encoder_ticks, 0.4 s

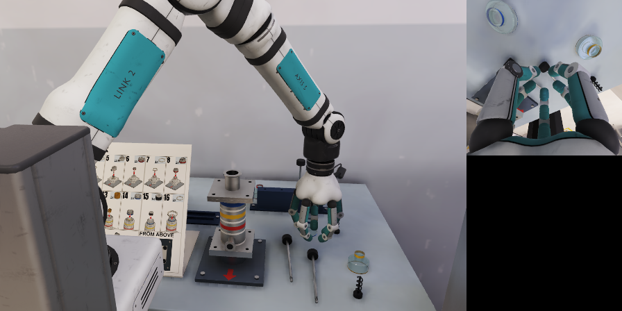R joints 49 30 106 0 44 133, 403 -393 78, 0 0 -100, -100 4 0, 33, tips 0 -25 146, 24 -8 147, 14 20 147, -14 20 147, -23 -8 147. Torso joints 688. Base. Camera -326 -287 520, 94 11 -34, 11 -99 -1
2605,2389,3250,2049,2553,3565,33,0,-25,146,24,-8,147,14,20,147,-14,20,147,-23,-8,147,688,0,0,2048

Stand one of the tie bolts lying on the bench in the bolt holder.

2604,2401,3250,2049,2542,3566,34,0,-25,147,24,-8,147,15,20,147,-14,20,147,-24,-8,147,688,0,0,2048
